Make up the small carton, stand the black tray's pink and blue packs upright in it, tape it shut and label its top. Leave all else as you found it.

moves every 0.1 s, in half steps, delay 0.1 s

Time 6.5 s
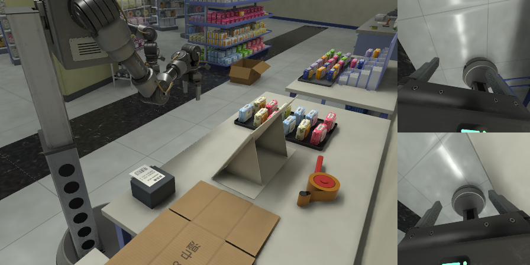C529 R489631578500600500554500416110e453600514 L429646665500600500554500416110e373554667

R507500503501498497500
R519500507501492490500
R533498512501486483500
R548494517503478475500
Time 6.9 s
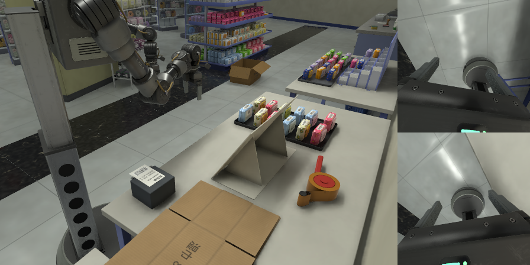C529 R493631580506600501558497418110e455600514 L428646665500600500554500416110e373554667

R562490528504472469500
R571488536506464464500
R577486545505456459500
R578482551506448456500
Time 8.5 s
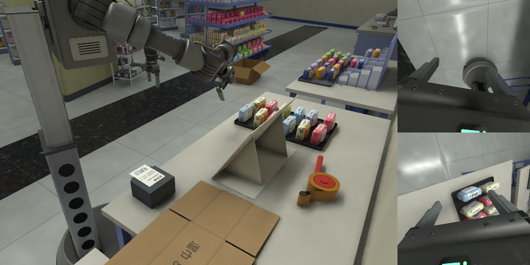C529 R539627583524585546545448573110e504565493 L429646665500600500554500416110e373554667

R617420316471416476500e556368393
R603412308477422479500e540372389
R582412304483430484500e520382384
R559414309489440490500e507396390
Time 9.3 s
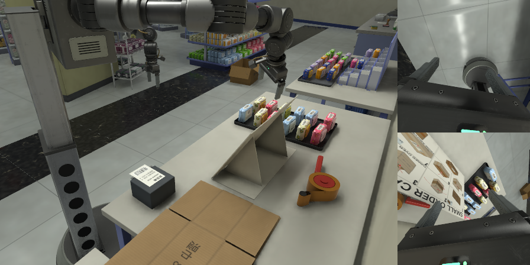C529 R568595510504590543455463582110e516521449 L429646665500600500554500416110e373554667

R480446372515468498500e465462416
R475452391518472498500e466470429
R473464411518476498500e470480439
R472470428518480498500
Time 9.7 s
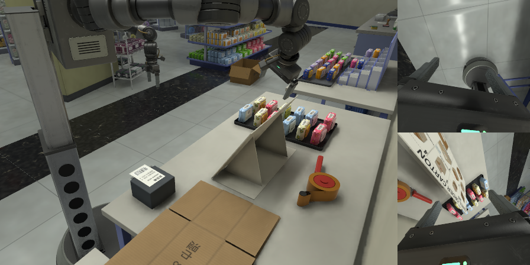C529 R564584483494584554437455564110e507512428 L428647665500600500554500416110e373554667

R475474445515484498500
R479482459513488499500
R485488472509492499500
R492494486
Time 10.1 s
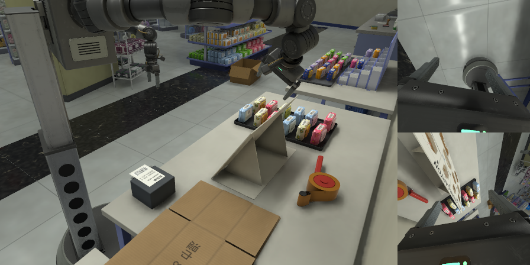C529 R560580474490579560432451554110e504511422 L429646665500600500554500416110e373554667

R497498495
R500500500500500500500
hold
hold
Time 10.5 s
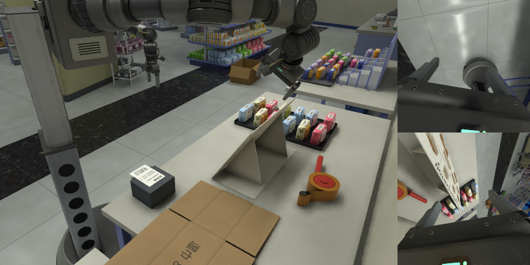C529 R559580473490579561431450553110e503511421 L429646665500600500554500416110e373554667

R520530506500500500460
R541560510500500500460
R553580517500500500460
R552582520500500500460
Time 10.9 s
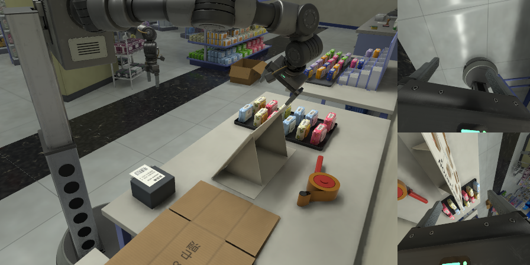C529 R564587474489578561431450552099e506513426 L428646665500600500554500416110e373554667

R541582529500500500469
R527578533
R511554526
R504528514
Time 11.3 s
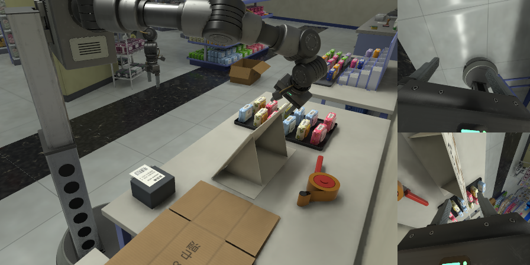C529 R571603480489578561431449552061e513524441 L429646665500600500554500416110e373554667

hold
hold
hold
R495526522
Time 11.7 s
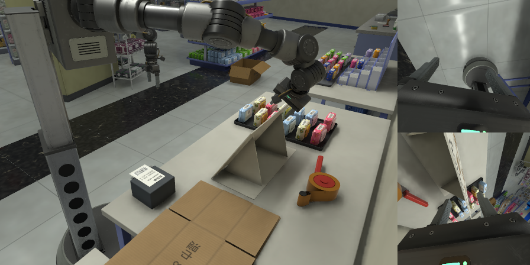C529 R572605481489578561431450552061e514526443 L429646665500600500554500416110e373554667

R491552543500502500472
R490560548
R494546536500500500460
R496528524500500500460
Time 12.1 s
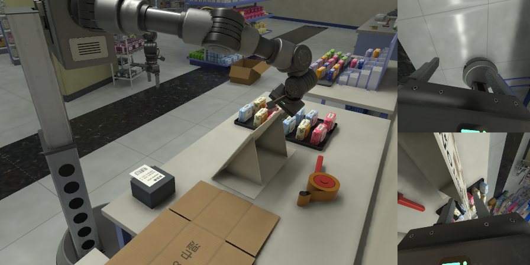C529 R570613488490578561432450553036e514531444 L429646665500600500554500416110e373554667

R497514514500500500472
hold
R500500500
hold
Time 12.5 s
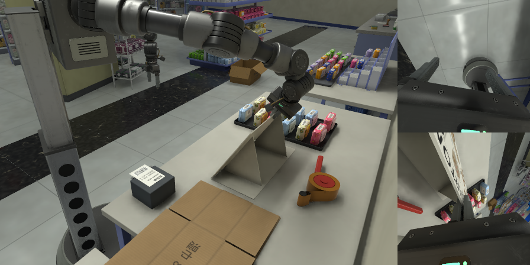C529 R570616491489579561431450553003e514534447 L429646665500600500554500416110e373554667

hold
R500492500
R500482500
R500460500
R497444499
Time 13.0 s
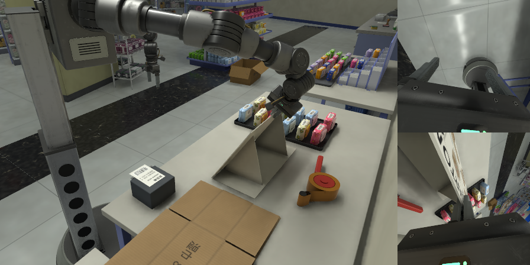C529 R570615491490579561431450553003e514533446 L429646665500600500554500416110e373554667

R497454499
R497478499
hold
hold
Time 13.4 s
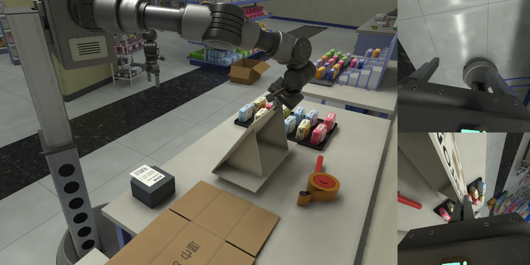C529 R570607491490579561431450553003e514528443 L428646665500600500554500416110e373554667

hold
R498458501
R498418501
R498394501
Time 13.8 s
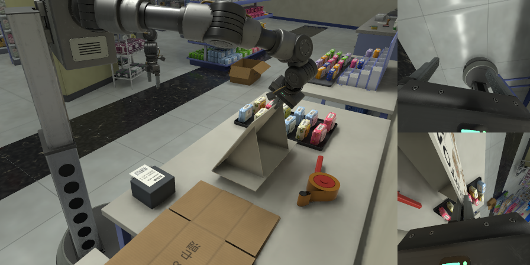C529 R570603491489579561431450553003e514527443 L429646665500600500554500416110e373554667

R497402499
R498436501
R500474500
hold
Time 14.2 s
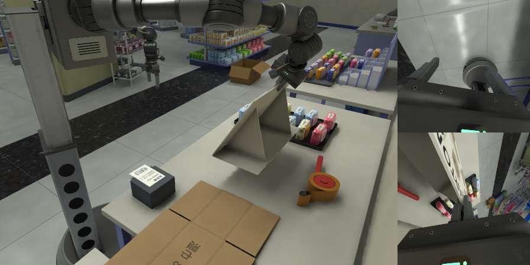C529 R570588491490579561431450553003e513516440 L428646665500600500554500416110e373554667

hold
hold
B503500503
B511500511
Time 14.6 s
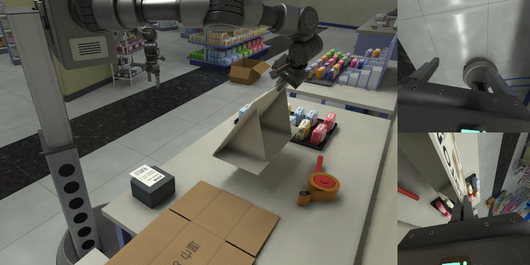C529 R570588491490579561431450553003e513516440 L429646665500600500554500416110e373554667

B524500522
R505502509 L503504505 B537501533
R508504514 L505508509 B547502543
B556502551
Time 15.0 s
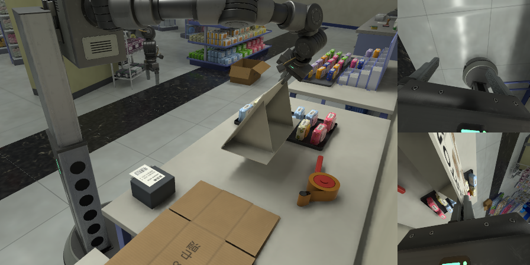C529 R580587511485578560427450547003e524516453 L426646674500600500560500420110e372554672

L499504506 B561503554
R497496502 B564503558
B564504560
R497496502 B561503556
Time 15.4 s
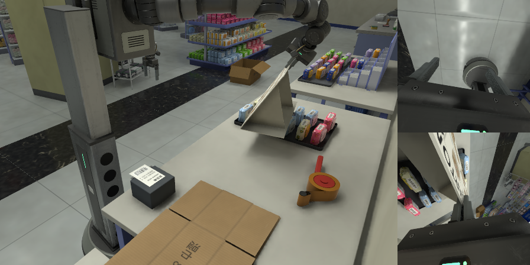C529 R600588563475579557421450535003e553516494 L420646697500600500573500431110e366554685

B555503550
B547502542
R495494491 B537502535
L497496495 B525501523
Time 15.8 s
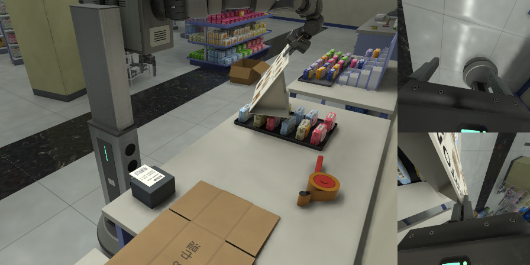C529 R609588613467579552416450522003e576516542 L411647718500600499582500443110e358554698

R494492487 B513501511
R497494488 L500494493
hold
hold
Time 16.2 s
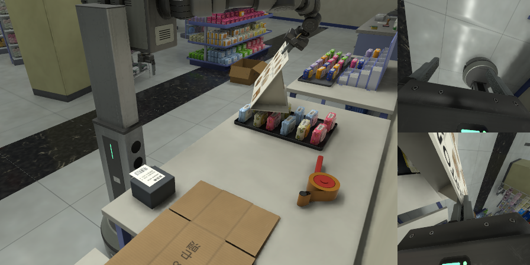C529 R610588617466579552416450521003e578516548 L410647720500600500583500445110e358554699

R497496499501500502500
R499498506 L499504506
hold
hold
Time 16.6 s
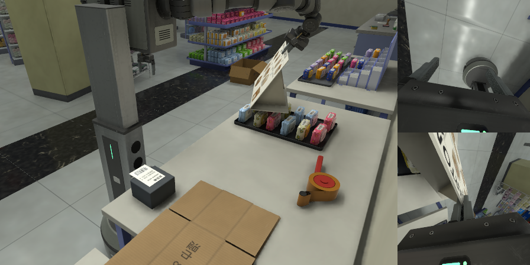C529 R610588618466578552416450520003e578516547 L410647720500600500583500445110e358554699

hold
hold
hold
R518466517500508500500 B500500500
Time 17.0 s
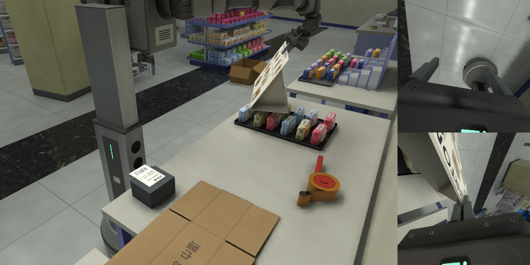C529 R610588617466578552416450520003e578516548 L410646719500600500583500445110e358554699

R537436534500520500500
R551432544500538500500
R551454541501554502500
R552468539501562502500
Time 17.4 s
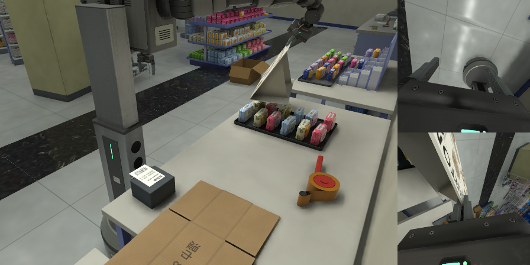C529 R617578624476579556421450536003e577512552 L410647720500600500583500445110e358554699

R554470535503566501500
R555476536503564501500
R555482539501564502500
R553496540501562502500
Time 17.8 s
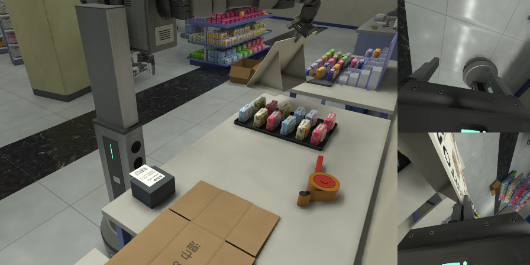C529 R628573631504578562445450567003e578514547 L410646719500600500583500445110e358554699

R551512537501564502500
R546530528501564502500
R539542521501564502500
R532552513500562500500
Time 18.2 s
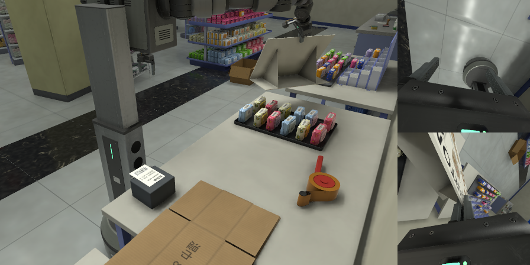C529 R639578639533579552484450585003e577519555 L410646719500600500583500445110e358554699

R524558509500564500500
R518560506501564502500
R513562502501564502500
R510562496500562500500
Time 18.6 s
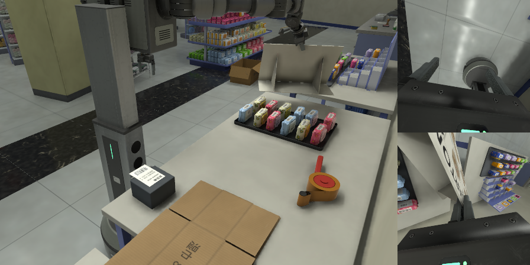C529 R644588640551579535518450585003e576524562 L410646719500600500583500445110e358554699

R509564495500560500500
R504580495501546502500
R502592496501530502500
R501582497500514500500
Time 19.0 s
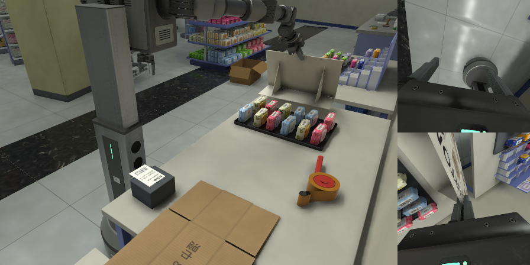C529 R645603639560579515548450572003e570532578 L410646719500600500583500445110e358554699

R500556500
R499536498
R499524498
R500514500
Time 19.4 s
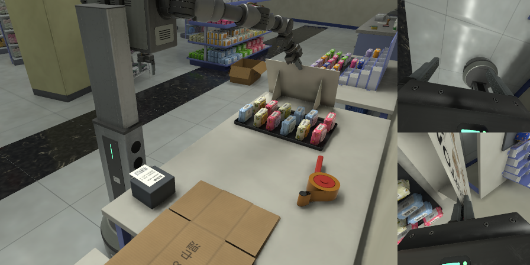C529 R646615639560579512551451570003e564541586 L410646719500600500583500445110e358554699

R498510501
hold
R499502498
hold
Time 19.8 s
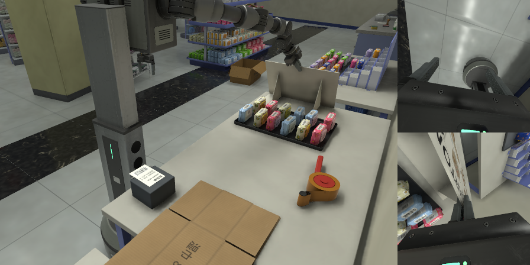C529 R645616639561578512550450570003e563542587 L410646720500600500583500445110e358554699

hold
R500502500500500500540
R500502500500500500540
R500502500500500500540
R500502500500500500540
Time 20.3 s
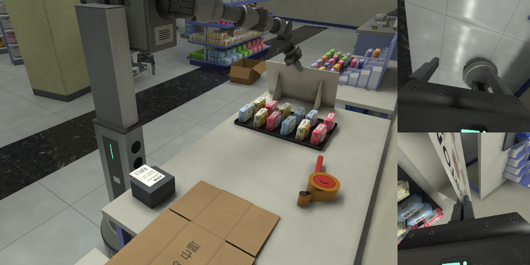C529 R645616639561578512550450570003e563542587 L410646719500600500583500445110e358554699

hold
hold
hold
hold
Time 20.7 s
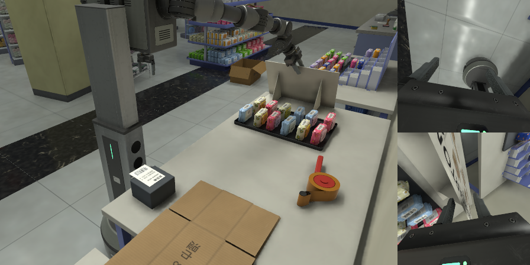C529 R645617639561579512550450570043e563543587 L410646719500600500583500445110e358554699

R494490499
R483476496
R465452493e541460437
R446432489
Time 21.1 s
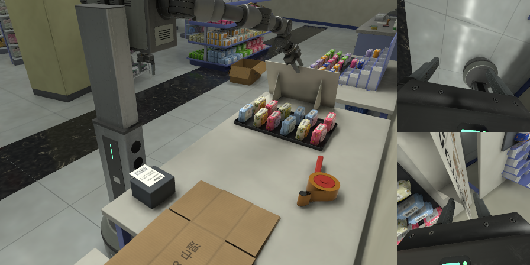C529 R643614639561578512550450571043e566541583 L410647720500600500583500445110e358554699

R448412487
R470402493
R492420498
R499458503
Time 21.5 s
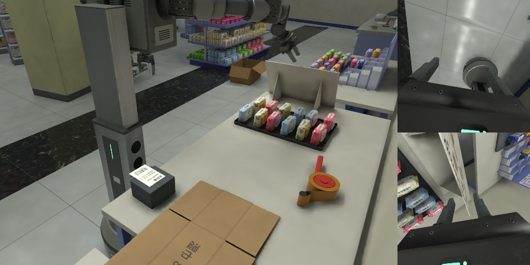C529 R635596637561578513550449570043e572531571 L410646719500600500583500445110e358554699

R501490502
hold
hold
B499500500
